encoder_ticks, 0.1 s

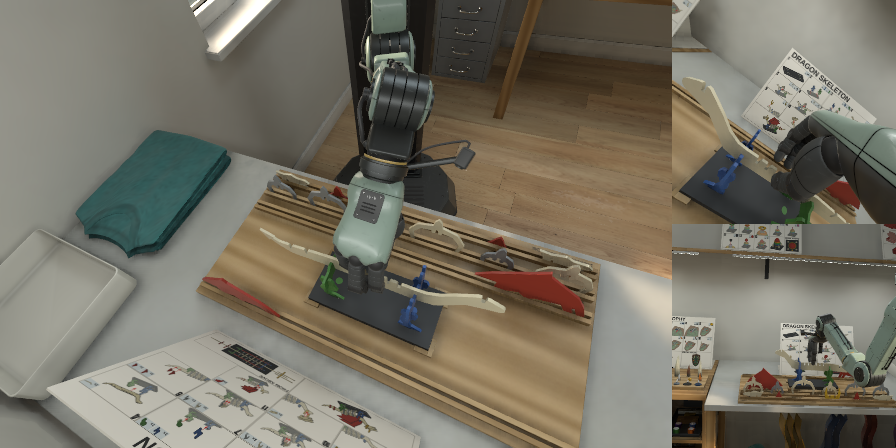R joints -3 20 101 -16 -81 21, 709 -2 145, 9 -3 -100, 93 -35 10, 17, tips 19 38 149, 31 74 151, 8 74 150, -13 48 73. Torso joints 676. Base. Camera 936 26 656, -52 -17 -84, -10 99 -14
2008,2275,3192,1865,1126,2287,17,19,38,149,31,74,151,8,74,150,-13,48,73,676,0,0,2048

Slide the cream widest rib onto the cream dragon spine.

2008,2282,3201,1865,1110,2282,17,19,38,149,31,74,150,8,75,150,-13,48,79,676,0,0,2048
